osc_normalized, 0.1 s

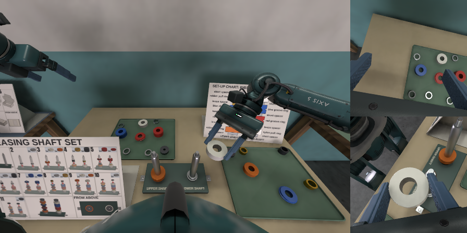R 312 -124 1064, -47 55 -69, 76 65 0, 57. L 502 409 1197, 61 0 -79, 0 -100 0, 110. Base. Head 0 41. Camera 113 0 1362, 75 0 -66, 0 -100 0

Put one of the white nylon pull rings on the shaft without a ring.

[0.025, 0.080, -0.014, 0.005, 0.003, -0.010, 0.16, 0.000, 0.000, 0.000, 0.000, 0.000, 0.000, -1.00, 0.000, 0.000, 0.000, 0.000, 0.000]
